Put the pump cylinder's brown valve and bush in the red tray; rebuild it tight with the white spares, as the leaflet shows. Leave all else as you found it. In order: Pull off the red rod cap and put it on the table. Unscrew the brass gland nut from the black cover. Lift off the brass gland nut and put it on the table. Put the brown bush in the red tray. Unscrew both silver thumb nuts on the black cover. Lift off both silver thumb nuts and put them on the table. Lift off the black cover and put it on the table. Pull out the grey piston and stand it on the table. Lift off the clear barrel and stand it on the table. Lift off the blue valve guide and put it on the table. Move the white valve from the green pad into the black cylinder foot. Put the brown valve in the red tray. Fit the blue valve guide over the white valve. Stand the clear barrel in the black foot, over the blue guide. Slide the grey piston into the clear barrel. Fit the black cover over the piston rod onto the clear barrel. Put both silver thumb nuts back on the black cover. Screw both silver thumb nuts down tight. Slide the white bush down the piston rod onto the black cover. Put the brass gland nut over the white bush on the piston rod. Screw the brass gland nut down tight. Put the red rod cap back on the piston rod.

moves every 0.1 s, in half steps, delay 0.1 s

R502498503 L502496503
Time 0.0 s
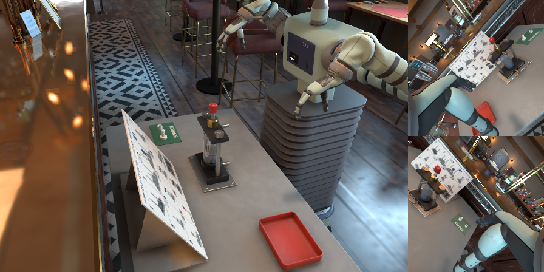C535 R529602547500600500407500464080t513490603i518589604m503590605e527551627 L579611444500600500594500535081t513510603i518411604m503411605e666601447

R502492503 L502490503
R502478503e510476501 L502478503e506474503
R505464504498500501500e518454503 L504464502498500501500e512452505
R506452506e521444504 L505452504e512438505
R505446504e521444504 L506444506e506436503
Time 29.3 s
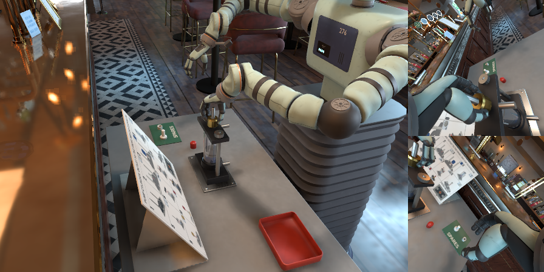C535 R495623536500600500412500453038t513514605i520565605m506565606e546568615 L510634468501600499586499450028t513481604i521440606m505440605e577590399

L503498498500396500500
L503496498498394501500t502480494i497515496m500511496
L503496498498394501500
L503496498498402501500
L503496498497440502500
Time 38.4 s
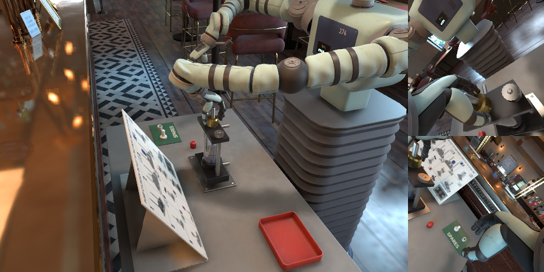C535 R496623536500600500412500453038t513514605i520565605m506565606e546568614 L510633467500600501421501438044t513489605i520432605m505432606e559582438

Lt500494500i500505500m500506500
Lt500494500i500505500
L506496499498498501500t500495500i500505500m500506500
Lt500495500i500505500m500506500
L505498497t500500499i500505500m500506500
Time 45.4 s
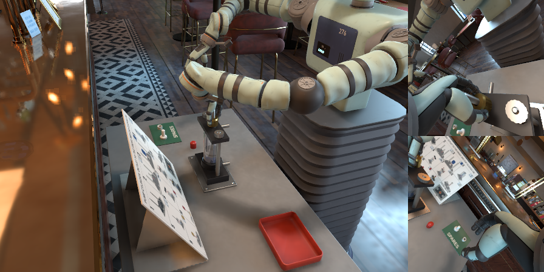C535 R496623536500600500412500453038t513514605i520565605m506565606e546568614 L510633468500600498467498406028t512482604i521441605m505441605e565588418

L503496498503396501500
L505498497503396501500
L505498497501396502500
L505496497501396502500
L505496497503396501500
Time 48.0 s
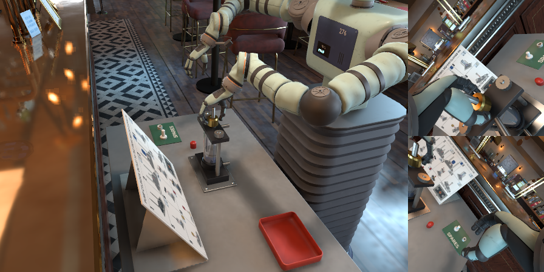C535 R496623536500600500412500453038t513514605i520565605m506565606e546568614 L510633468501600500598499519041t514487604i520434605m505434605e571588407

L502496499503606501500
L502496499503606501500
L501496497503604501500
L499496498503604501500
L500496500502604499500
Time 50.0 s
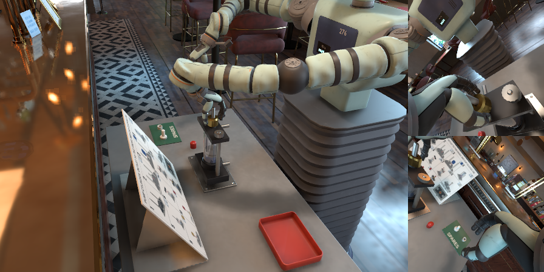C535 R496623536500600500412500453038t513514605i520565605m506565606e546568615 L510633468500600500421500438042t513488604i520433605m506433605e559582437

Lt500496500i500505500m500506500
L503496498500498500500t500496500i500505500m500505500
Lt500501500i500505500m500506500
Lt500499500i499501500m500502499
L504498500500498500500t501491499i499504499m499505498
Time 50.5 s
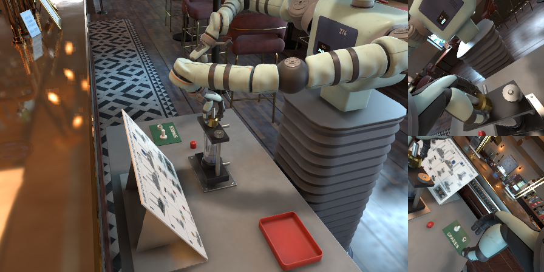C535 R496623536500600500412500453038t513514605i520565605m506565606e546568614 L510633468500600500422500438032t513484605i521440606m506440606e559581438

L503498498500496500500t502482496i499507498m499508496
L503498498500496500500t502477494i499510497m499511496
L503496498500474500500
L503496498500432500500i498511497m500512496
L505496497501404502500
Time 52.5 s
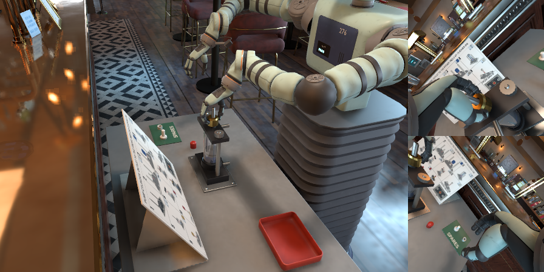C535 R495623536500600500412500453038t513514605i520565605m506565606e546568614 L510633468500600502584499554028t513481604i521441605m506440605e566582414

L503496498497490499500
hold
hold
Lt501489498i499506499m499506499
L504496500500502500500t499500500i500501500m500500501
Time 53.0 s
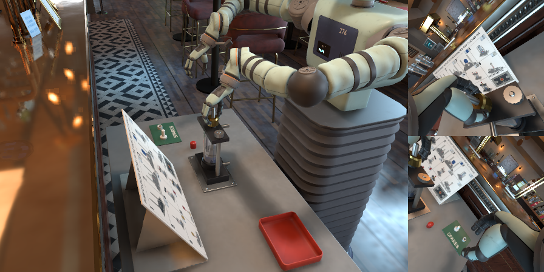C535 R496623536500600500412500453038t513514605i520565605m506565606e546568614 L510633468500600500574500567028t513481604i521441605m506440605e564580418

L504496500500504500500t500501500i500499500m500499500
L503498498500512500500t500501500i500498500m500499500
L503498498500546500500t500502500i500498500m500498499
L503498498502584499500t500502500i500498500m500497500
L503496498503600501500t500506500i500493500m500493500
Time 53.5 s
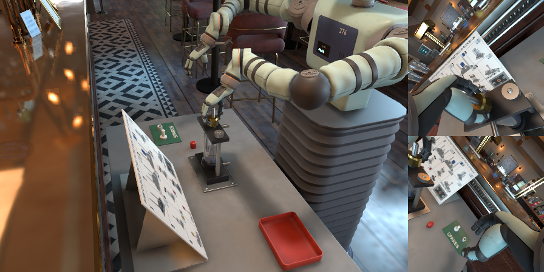C535 R496623536500600500412500453038t513514605i520565605m506565606e546568614 L510633468501600500584499554033t513484605i521438606m506438606e565582414

L502496496501604502500i499494500m500495500
L502496496501606502500i499496500
L502498499503606501500
L502496499503604501500
L502496499503604501500t499500500
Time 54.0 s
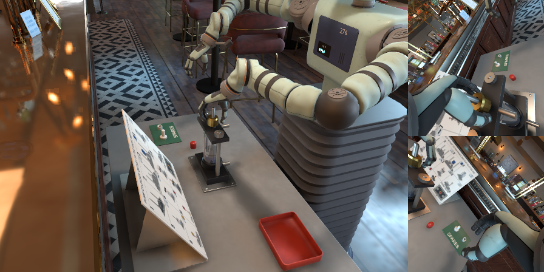C535 R496623536500600500412500453038t513514605i520565605m506565606e546568614 L510633468501600499592498460045t513489605i520432606m506432606e575584399

L499494498503604501500
L499496498503604501500
L502496499502604499500
L503496501502604499500
L502494503502606499500
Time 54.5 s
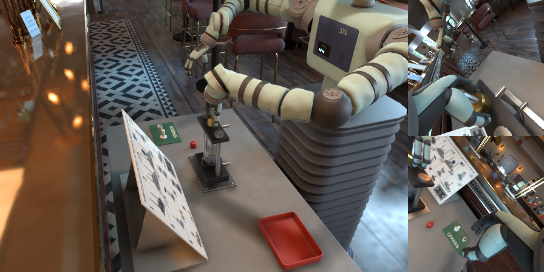C535 R496623536500600501412500453038t513514605i520565605m506565606e546568614 L510633467501600499517499401045t512489605i520432606m506432606e572586405

L504494502500604500500
L503494501500604500500
L503496501498598501500
L505496501498562501500
hold
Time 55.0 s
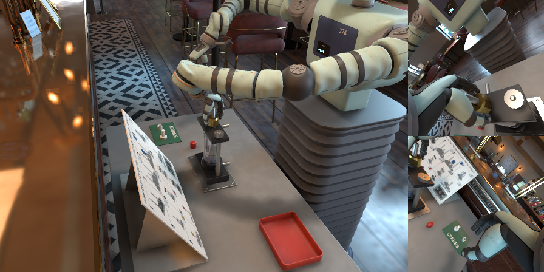C535 R495623536500600501412500453038t513514605i520565605m506565606e546568614 L509633468500600501428500431045t512489605i520432606m506432606e560582433

hold
hold
hold
Lt500497500i500503500m500504500
Lt500495500i500505500m500506500
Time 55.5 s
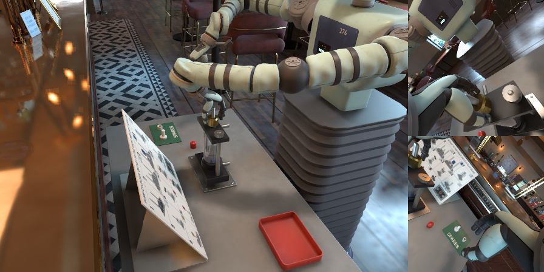C535 R496623536500600501412500453038t513514605i520565605m506565606e546568614 L510633468500600500422500438045t512489605i520432606m506432606e559581437

Li500505500
Lt500495500i500506500m500506500
L504498495t500496500i500506500m500506500
L504498495500498500500t500496500i500507500m500506500
Lt500499499i500502499m500502499
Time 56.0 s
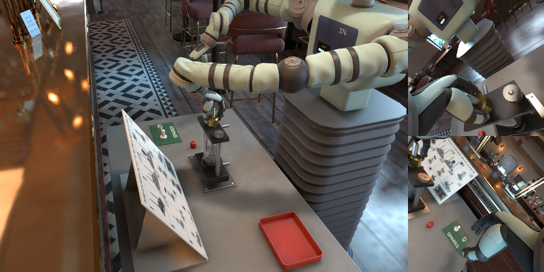C535 R496623536500600500412500453038t513514605i520565605m506565606e546568614 L510633468500600500422500438032t512484605i520439606m506439606e559581437

L503496498500498500500t501491499i499505499m499505498
L503498498500496500500t502483496i499508497m499509496
L503496498500492500500t502477494i499511497m499511496
L505496497500480500500m500511496e505516474
L505496497500466500500i498512497m500512496
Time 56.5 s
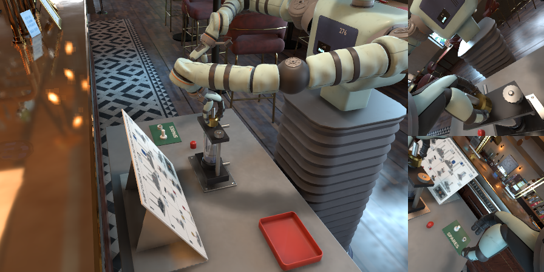C535 R496623536500600500412500453038t513514605i520565605m506565606e546568614 L510633468500600499424500435029t513482604i520441605m505441605e559581436

L503494498501460502500
L503494498501458502500
L505496497502458499500
L503496498502458499500
L503496498500458500500
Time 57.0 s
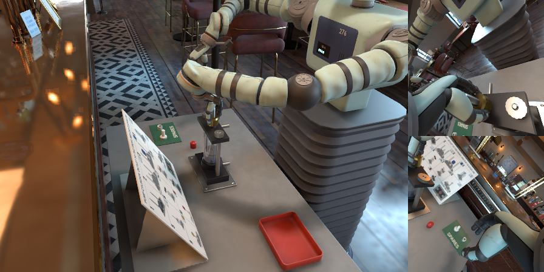C535 R496623536500600500412500453038t513514605i520565605m506565606e546568615 L510632468500600499452499412028t512482604i520441605m505441605e563587422

L503496498500458500500
L503496498501458502500
L503494498503460501500
L503494498502460499500
L503496498500458500500
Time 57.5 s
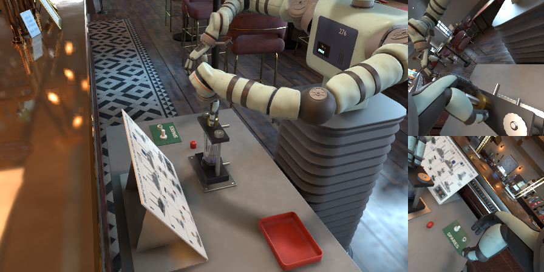C535 R496623536500600500412500453038t513514605i520565605m506565606e546568615 L510632468500600499490499401028t512482604i520441605m505441605e569590411

L504496500501458502500e518496468
L504496500501458502500
L503496498500460500500
L502496499502460499500
L502494499502458499500
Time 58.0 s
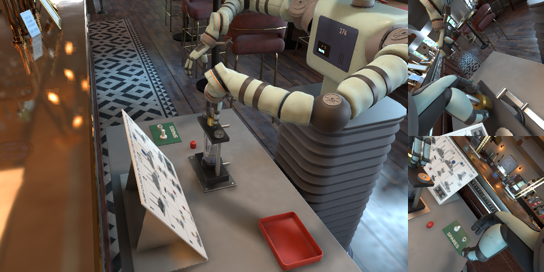C535 R496623536500600500412500453038t513514605i520565605m506565606e546568615 L510632468500600499530499405028t512482604i520441605m505441605e574589403

L503494498501462502500
L503496498501478502500
hold
hold
L502496499500500500500
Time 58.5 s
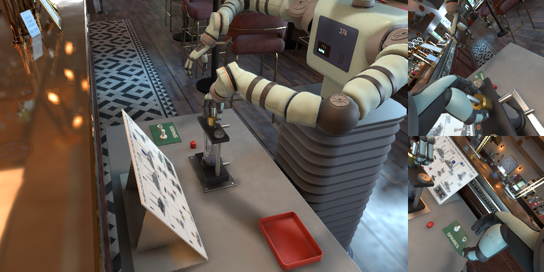C535 R496623536500600500412500453038t513514605i520565605m506565606e546568615 L510632468500600500553500415028t512482604i520442605m505441605e576588400

hold
L503486498
L503466498
L504450500
L504442500
L502442499
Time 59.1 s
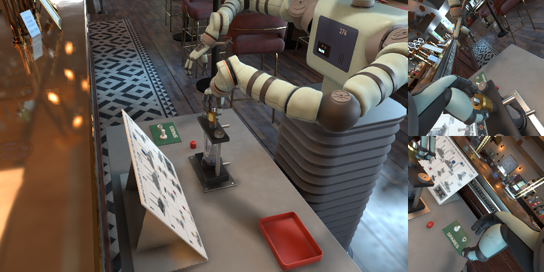C535 R496623536500600500412500453038t513514605i520565605m506565606e546568615 L510626468500600500554500416028t512482604i520442605m505441605e576584399

L502444499
L508446493500494500500
L515450482500486500500
L525474464500480500500
L535508449500476500500
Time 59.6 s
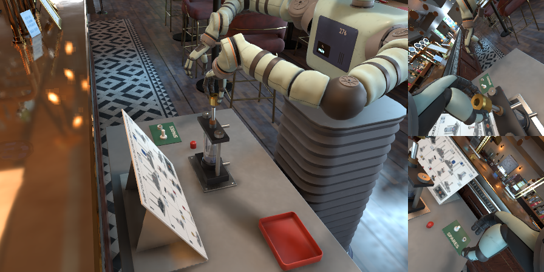C535 R495623536500600500412500453038t513514605i520565605m506565606e546568614 L511612466500600500558500418028t512482604i520442605m505441605e576575396

L541536436500472500500
L547550426499470498500
L551556421499468498500
L550560424500468500500
L547566430500470500500
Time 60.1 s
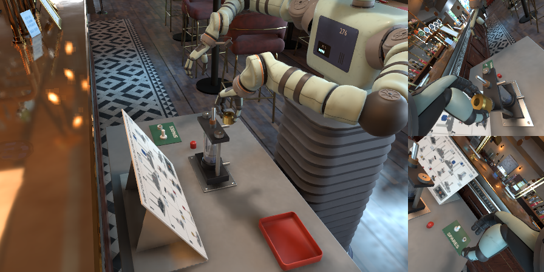C535 R496623536500600500412500453038t513514605i520565605m506565606e546568615 L522621448500600500578500437028t512482604i520442605m505441605e593578382

L541576439500470500500
L531588454500472500500
L519596470499476498500
L511602484499478498500
L506606494500482500500
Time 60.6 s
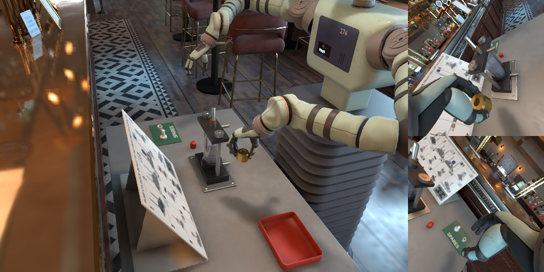C535 R496623536500600500412500453038t513514605i520565605m506565606e546568614 L532645433500600500592500461028t512482604i520442605m505441605e608588377

L503606501498484501500
L502606503498484501500
L502598503501484502500t502478494i498512497m501510497
L501580502500488500500
L501558502498492501500
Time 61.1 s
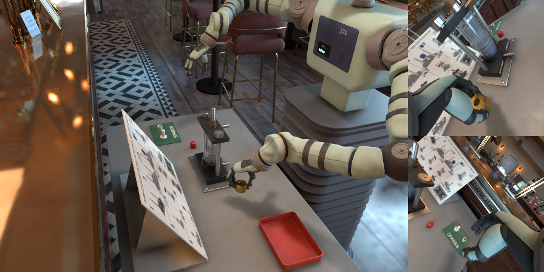C535 R496623536500600501412500453038t513514605i520565605m506565606e546568614 L532674432501600501597499476028t512482604i520442605m505441605e612608384

L501534502
L501514502
hold
hold
hold
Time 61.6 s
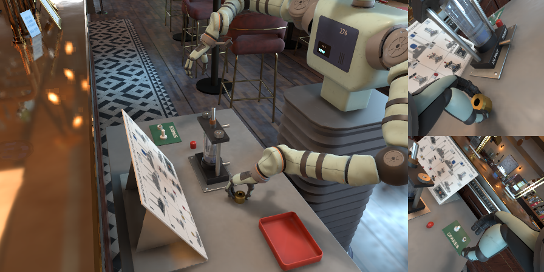C535 R496623536500600501412500453038t513514605i520565605m506565606e546568614 L532684433501600500598500480028t512482604i520442605m506441605e612614388

hold
hold
L500498500
L498498501
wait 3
Lt501489498i499506499m500506499
Lt500501500i500501500m500501500
Li500499500m500499500
Lt500501500i500498500m500498500
Lt500501500i500497500m500498500
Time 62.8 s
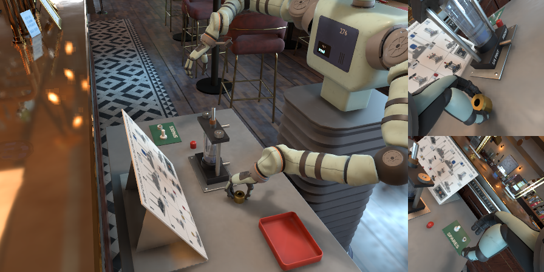C535 R496623536500600500412500453038t513514605i520565605m506565606e546568614 L532684433500600500598500480032t512485605i520440606m506440606e612614389

Lt500502500i500497500m500497500
Lt501508500i500492500m500492500
Lt501506500
hold
Lt500501500m499498499
hold
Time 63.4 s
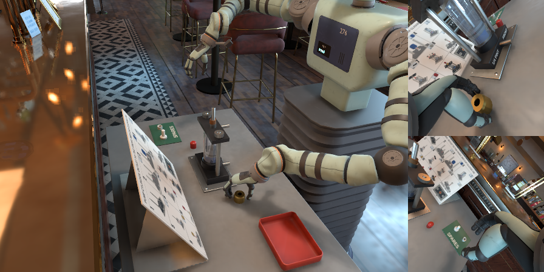C535 R496623536500600500412500453038t513514605i520565605m506565606e546568614 L532684433500600500598500480047t513491605i520431606m506431606e612614389

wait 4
Lt500499500
L502486499
L503466501
L503446501
L502430499
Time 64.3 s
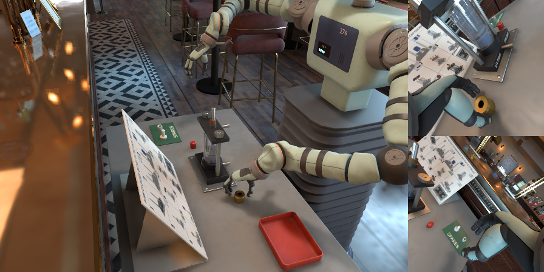C535 R496623536500600500412500453038t513514605i520565605m506565606e546568614 L532679433500600500598500480047t513490605i520431606m505430605e612613387

L502416499500498500500
L502404499
L501398502500498500500
L499396505502496499500
L495398512
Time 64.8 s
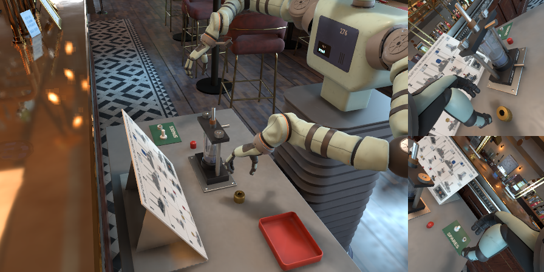C535 R496623536500600501412500453038t513514605i520565605m506565606e546568614 L532654433500600500598500482047t513490605i520431606m505430605e611602381

L488400523499496498500
L479406535500494500500
L472412547500494500500
L468420556
L465428562500496500500
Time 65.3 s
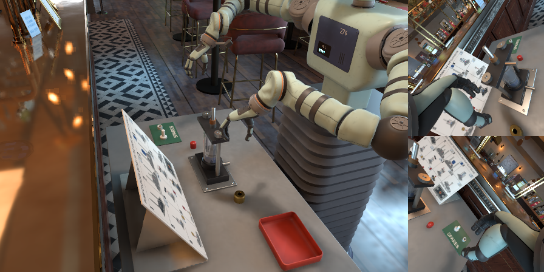C535 R496623536500600501412500453038t513514605i520565605m506565606e546568614 L526629442500600500599500486047t513490605i520431606m505430605e600590381

L461432564500494500500
L461432567500494500500
L461442567500494500500
L462460569501492502500
L467496559501492502500
